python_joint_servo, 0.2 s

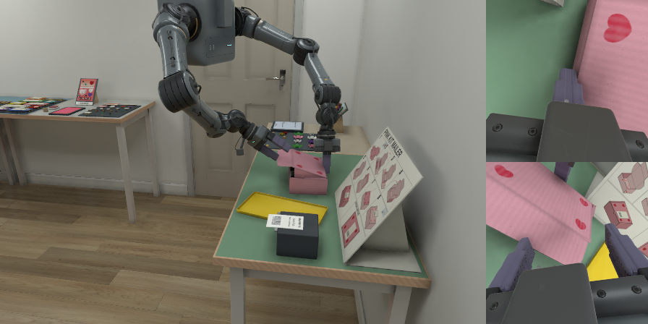R joints 49 46 -122 120 54 -47 1, 397 -110 140, 77 31 -56, 63 -50 60, 94. L joints 71 7 -110 59 -46 -4 76, 550 -8 56, 14 -24 -96, -92 -38 -4, 0. Torso joints 649. Base. Camera 846 -1294 605, -42 83 -37, 89 45 -1
right.servo_j([0.857, 0.803, -2.137, 2.087, 0.939, -0.820, 0.024])
right.gripper.move(0.094)
left.servo_j([1.234, 0.116, -1.921, 1.035, -0.794, -0.069, 1.318])
left.gripper.move(0.000)
torso.move(0.649)
base.move(0.000, 0.000, 0.000)

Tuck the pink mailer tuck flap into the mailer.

right.servo_j([0.819, 0.773, -2.140, 2.017, 0.990, -0.761, 0.011])
left.servo_j([1.234, 0.115, -1.920, 1.037, -0.796, -0.069, 1.320])
